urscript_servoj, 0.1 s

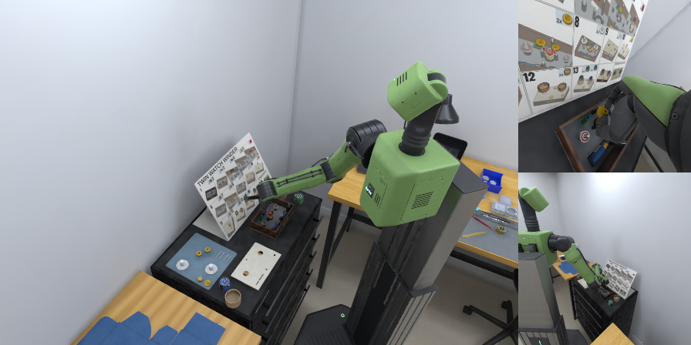R joints -9 32 102 -107 108, 308 -431 960, -5 5 -100, -31 -95 -3, 8, tips 17 30 107, 18 63 108, 6 44 68, -10 42 60. Torso joints 926. Base. Camera 695 629 2147, -24 -72 -66, -95 31 2
servoj([-0.1636, 0.5656, 1.7743, -1.8623, 1.8826])
rq_move(233)
set_thumb([0.017, 0.030, 0.107])
set_index([0.018, 0.063, 0.108])
set_middle([0.006, 0.044, 0.068])
set_ring([-0.010, 0.042, 0.060])
set_torso([0.926])
set_base([0.000, 0.000, 0.0000])

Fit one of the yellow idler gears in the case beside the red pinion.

servoj([-0.2149, 0.5335, 1.7643, -1.8116, 1.9430])
rq_move(241)
set_thumb([0.017, 0.032, 0.106])
set_index([0.018, 0.060, 0.107])
set_base([0.000, 0.000, -0.0001])
